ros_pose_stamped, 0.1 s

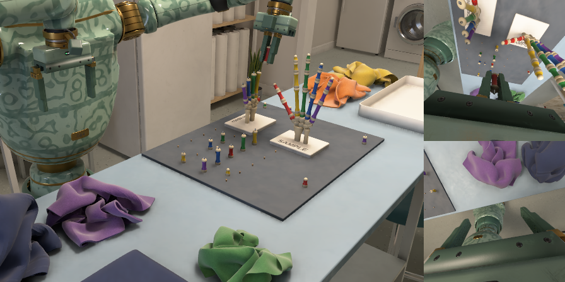R 381 -156 1040, 0 0 -100, 0 -100 0, 110. L 530 386 1058, 2 -34 -94, 100 2 2, 14. Base. Camera 1238 -661 1391, -59 68 -43, 75 66 2
right_pose: {position: {x: 0.3807, y: -0.1562, z: 1.0399}, orientation: {x: -1.000, y: 0.000, z: 0.001, w: 0.000}}
right_gripper: {position: 0.1100}
left_pose: {position: {x: 0.5305, y: 0.3860, z: 1.0577}, orientation: {x: 0.691, y: 0.703, z: -0.113, w: 0.128}}
left_gripper: {position: 0.0143}
base: {forward: 0.0000, left: 0.0000, turn_left: 0.000}

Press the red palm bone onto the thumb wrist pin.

right_pose: {position: {x: 0.3808, y: -0.1563, z: 1.0399}, orientation: {x: -1.000, y: 0.000, z: 0.000, w: 0.000}}
left_pose: {position: {x: 0.5066, y: 0.4313, z: 1.0465}, orientation: {x: 0.684, y: 0.698, z: -0.143, w: 0.153}}
left_gripper: {position: 0.0000}
base: {forward: 0.0000, left: -0.0002, turn_left: 0.000}
